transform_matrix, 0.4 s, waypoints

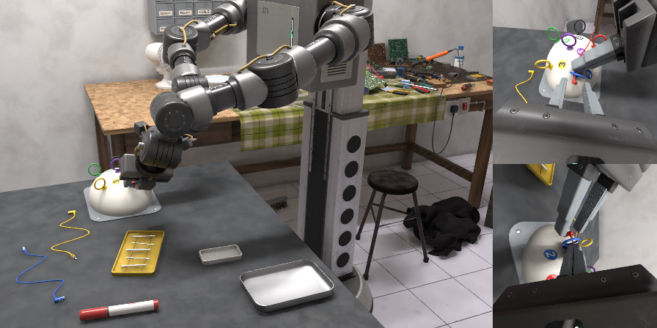R 667 166 887, 86 10 -49, 49 7 87, 0. L 676 210 885, 3 -76 -65, -96 15 -22, 30. Camera 1046 1307 1408, -49 -78 -39, -85 52 1
right matrix: -0.119 0.488 0.865 0.667 0.993 0.072 0.096 0.166 -0.016 0.870 -0.493 0.887; gripper: 0.000
left matrix: -0.267 -0.963 0.031 0.676 -0.632 0.151 -0.761 0.210 0.728 -0.222 -0.649 0.885; gripper: 0.030

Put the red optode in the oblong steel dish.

right matrix: -0.121 0.486 0.865 0.666 0.992 0.072 0.099 0.167 -0.015 0.871 -0.492 0.888
left matrix: -0.265 -0.964 0.026 0.676 -0.632 0.153 -0.760 0.204 0.729 -0.218 -0.649 0.877
